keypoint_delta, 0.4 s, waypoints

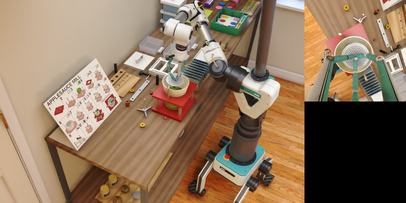R 130 1131 1378, -9 100 4, -6 -4 100, 8, tips 0 -8 199, 9 6 199, -10 6 199. Base. Camera 2119, 0 69 73, 100 0 0

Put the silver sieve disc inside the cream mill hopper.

R503554501502499507502500491t500505498i493495497m508495497 B500500500
